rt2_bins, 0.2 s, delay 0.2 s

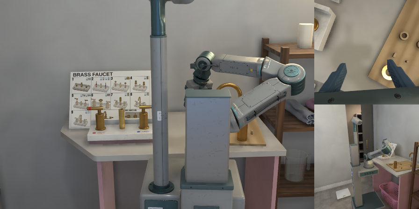R 412 34 183, 34 20 -92, 51 -86 0, 75. Base. Camera -1300 52 706, 95 8 -29, 8 -100 -2

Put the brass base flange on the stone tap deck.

0 124 99 107 137 115 144 80 128 128 128
